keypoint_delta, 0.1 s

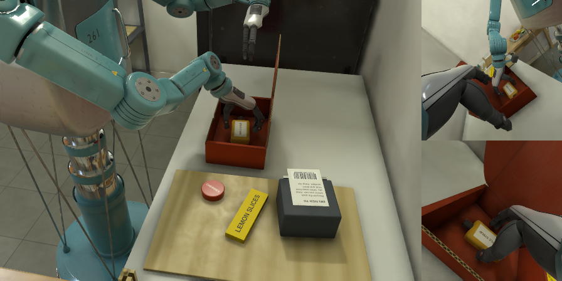R 88 642 867, 0 100 -1, 100 0 -10, 70, tips 15 4 125, 21 89 125, 4 89 126. L 114 478 1023, -4 97 -24, 18 24 95, 96, tips 15 12 123, 21 -106 124, 4 -106 125. Base. Camera 675, 0 63 78, 100 1 0

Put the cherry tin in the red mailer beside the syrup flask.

R501463499504500500495500500t500501500i500500500m500500500 L500500500499499496501501504t500500501i500500500m500500500
